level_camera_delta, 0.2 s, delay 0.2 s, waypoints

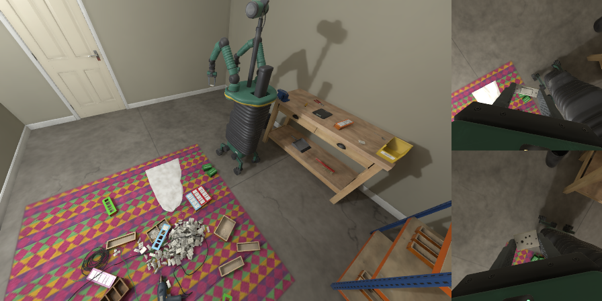R 172 791 2101, 0 100 0, 93 0 -36, 55. L -116 791 1868, 0 100 0, 99 1 -14, 55. Base. Camera 1864, 5 72 69, 100 -7 0

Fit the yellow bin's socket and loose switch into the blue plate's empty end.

R500500500500501500490 L500501500500500499490 B545500544
